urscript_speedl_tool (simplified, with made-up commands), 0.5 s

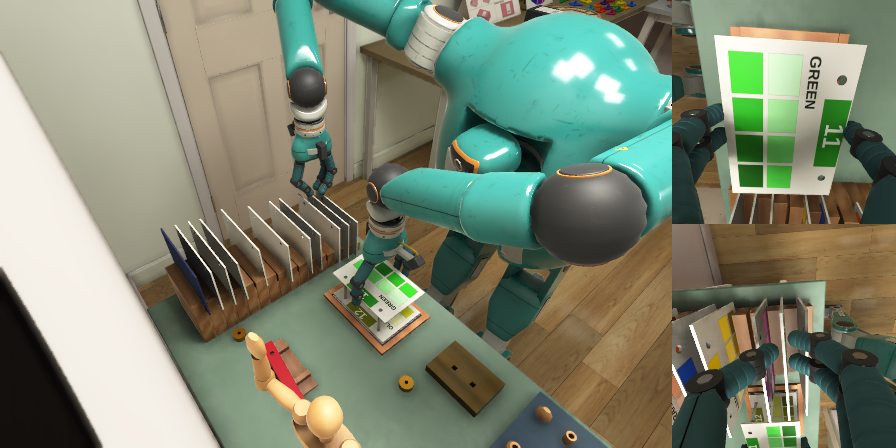R -55 568 729, 1 100 0, 79 -1 61, 8, tips 0 -13 145, 12 12 147, -12 11 146. L 78 629 508, -1 100 0, -77 -1 -63, 101, tips 0 61 146, 12 -57 147, -12 -57 146. Base. Camera 1472, -1 68 73, 100 1 0

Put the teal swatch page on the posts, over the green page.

right: speedl(in_tool([0.000, -0.001, 0.014, 0.02, 0.01, 0.00]), a=5)
right: rq_move(240)
right: set_thumb([0.000, 0.000, 0.000])
right: set_index([0.000, 0.000, 0.000])
right: set_middle([0.000, 0.000, 0.000])
left: speedl(in_tool([0.001, 0.000, 0.007, -0.01, 0.02, 0.00]), a=5)
left: rq_move(80)
left: set_thumb([0.000, 0.000, 0.000])
left: set_index([0.000, 0.000, 0.000])
left: set_middle([0.000, 0.000, 0.000])
set_base([0.000, 0.000, 0.000])
